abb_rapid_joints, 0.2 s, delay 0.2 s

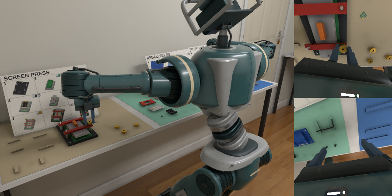R joints 95 77 -92 102 -88 94 -155, 417 -418 139, -1 1 -100, 0 -100 -1, 110. L joints 105 71 -118 100 -87 76 -168, 433 401 63, 0 0 -100, -25 -97 0, 24. Torso joints 347. Base. Camera -516 714 564, 77 -52 -37, -57 -82 -2
T_ROB_R: MoveAbsJ [95.4,77.0,-91.7,101.8,-87.5,93.6,-155.2], vmax, fine, tool0;
T_ROB_R: g_MoveTo 110.0;
T_ROB_L: MoveAbsJ [105.0,71.0,-117.7,99.7,-87.2,76.1,-167.6], vmax, fine, tool0;
T_ROB_L: g_MoveTo 24.2;
Set_torso [346.6];
Set_base [0.0,0.0,0.0];

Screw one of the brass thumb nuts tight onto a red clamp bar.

T_ROB_L: MoveAbsJ [105.0,71.2,-117.6,100.0,-87.5,75.7,-167.5], vmax, fine, tool0;
T_ROB_L: g_MoveTo 39.2;
Set_base [0.1,-0.2,0.0];
